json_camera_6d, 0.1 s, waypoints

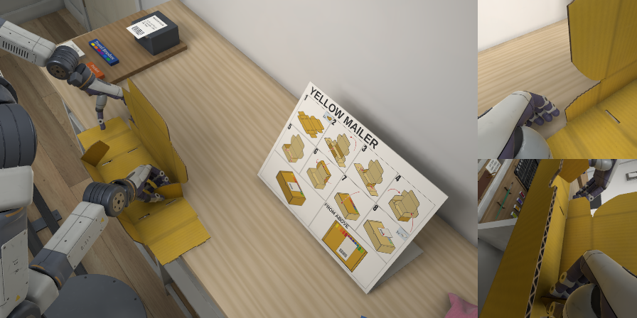R -207 89 1259, 60 39 70, -20 -77 60, 0, tips 13 34 123, 21 46 124, 3 46 124, -12 46 122, -27 48 108. L -351 -110 1416, 12 89 43, -92 26 -29, 78, tips 15 0 124, 21 -93 125, 4 -93 125, -12 -94 122, -28 -95 107. Base. Camera 1907, 0 -64 -77
{"right": {"position": [-0.207, 0.089, 1.259], "rotation": [-0.773, 0.501, 0.389, -0.199, -0.775, 0.600], "gripper": 0.000, "thumb": [0.013, 0.034, 0.123], "index": [0.021, 0.046, 0.124], "middle": [0.003, 0.046, 0.124], "ring": [-0.012, 0.046, 0.122], "little": [-0.027, 0.048, 0.108]}, "left": {"position": [-0.351, -0.110, 1.416], "rotation": [0.370, 0.362, -0.855, -0.921, 0.264, -0.287], "gripper": 0.078, "thumb": [0.015, 0.000, 0.124], "index": [0.021, -0.093, 0.125], "middle": [0.004, -0.093, 0.125], "ring": [-0.012, -0.094, 0.122], "little": [-0.028, -0.095, 0.107]}, "base": [0.000, 0.000, 0.000]}

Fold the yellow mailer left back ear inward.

{"right": {"position": [-0.208, 0.099, 1.267], "rotation": [-0.788, 0.492, 0.370, -0.194, -0.768, 0.610], "gripper": 0.000, "thumb": [0.021, 0.072, 0.103], "index": [0.018, 0.026, 0.113], "middle": [0.006, 0.036, 0.119], "ring": [-0.011, 0.042, 0.119], "little": [-0.027, 0.047, 0.109]}, "left": {"position": [-0.354, -0.085, 1.396], "rotation": [0.378, 0.359, -0.853, -0.917, 0.270, -0.292], "gripper": 0.077, "thumb": [0.015, 0.000, 0.124], "index": [0.021, -0.093, 0.125], "middle": [0.004, -0.093, 0.125], "ring": [-0.012, -0.094, 0.122], "little": [-0.028, -0.095, 0.107]}, "base": [0.000, 0.001, 0.000]}
